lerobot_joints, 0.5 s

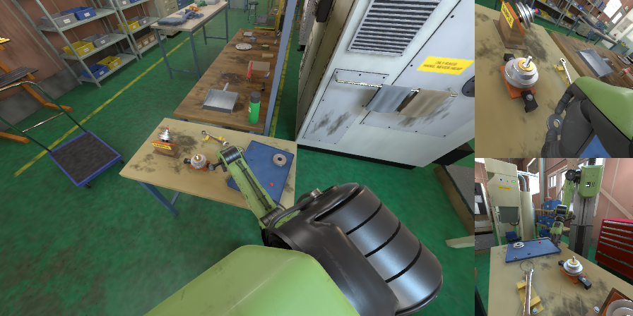R joints 9 7 97 -70 11, 538 -214 937, 0 0 -100, 98 -18 0, 17, tips 17 25 107, 17 68 108, 6 45 63, -10 42 56. Torso joints 868. Base. Head -32 54. Camera 112 -39 1614, 50 -31 -80, -53 -85 0
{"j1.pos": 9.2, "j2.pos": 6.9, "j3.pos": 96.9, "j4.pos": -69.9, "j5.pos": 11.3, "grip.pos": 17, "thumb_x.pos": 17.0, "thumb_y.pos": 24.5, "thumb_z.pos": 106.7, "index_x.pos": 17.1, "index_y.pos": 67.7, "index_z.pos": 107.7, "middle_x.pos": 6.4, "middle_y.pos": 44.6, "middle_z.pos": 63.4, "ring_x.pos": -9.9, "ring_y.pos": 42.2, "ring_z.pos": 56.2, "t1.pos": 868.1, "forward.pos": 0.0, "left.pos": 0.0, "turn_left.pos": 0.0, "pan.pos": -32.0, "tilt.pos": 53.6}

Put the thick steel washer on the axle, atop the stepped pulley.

{"j1.pos": 25.8, "j2.pos": -0.8, "j3.pos": 76.5, "j4.pos": -65.3, "j5.pos": -1.1, "grip.pos": 2, "thumb_x.pos": 16.7, "thumb_y.pos": 29.5, "thumb_z.pos": 104.2, "index_x.pos": 18.2, "index_y.pos": 60.0, "index_z.pos": 104.7, "middle_x.pos": 6.4, "middle_y.pos": 44.7, "middle_z.pos": 63.3, "ring_x.pos": -9.9, "ring_y.pos": 42.3, "ring_z.pos": 56.1, "t1.pos": 868.1, "forward.pos": 0.0, "left.pos": 0.0, "turn_left.pos": 0.0, "pan.pos": -32.0, "tilt.pos": 53.6}
